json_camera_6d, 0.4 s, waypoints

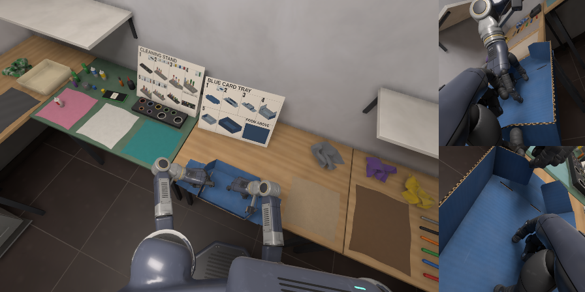R 84 236 1011, -5 50 87, -87 -45 21, 45, tips 13 6 123, 15 89 125, 6 43 74, -10 40 66, -21 39 60. L -64 194 963, 39 51 77, -92 11 39, 28, tips 16 -17 106, 16 -77 107, 6 -43 74, -10 -40 66, -21 -39 60. Base. Camera 1004, 5 -50 -86
{"right": {"position": [0.084, 0.236, 1.011], "rotation": [-0.490, 0.744, -0.454, -0.870, -0.448, 0.205], "gripper": 0.045, "thumb": [0.013, 0.006, 0.123], "index": [0.015, 0.089, 0.125], "middle": [0.006, 0.043, 0.074], "ring": [-0.010, 0.040, 0.066], "little": [-0.021, 0.039, 0.060]}, "left": {"position": [-0.064, 0.194, 0.963], "rotation": [-0.114, 0.854, -0.508, -0.915, 0.109, 0.388], "gripper": 0.028, "thumb": [0.016, -0.017, 0.106], "index": [0.016, -0.077, 0.107], "middle": [0.006, -0.043, 0.074], "ring": [-0.010, -0.040, 0.066], "little": [-0.021, -0.039, 0.060]}, "base": [0.000, 0.000, 0.000]}

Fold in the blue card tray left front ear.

{"right": {"position": [0.084, 0.241, 1.019], "rotation": [-0.489, 0.744, -0.456, -0.871, -0.446, 0.207], "gripper": 0.031, "thumb": [0.013, 0.016, 0.123], "index": [0.015, 0.089, 0.124], "middle": [0.006, 0.043, 0.074], "ring": [-0.010, 0.040, 0.066], "little": [-0.021, 0.039, 0.060]}, "left": {"position": [-0.043, 0.208, 0.955], "rotation": [-0.196, 0.842, -0.503, -0.901, 0.048, 0.431], "gripper": 0.028, "thumb": [0.016, -0.017, 0.107], "index": [0.016, -0.077, 0.107], "middle": [0.007, -0.043, 0.074], "ring": [-0.011, -0.040, 0.066], "little": [-0.022, -0.039, 0.060]}, "base": [0.000, 0.000, 0.000]}
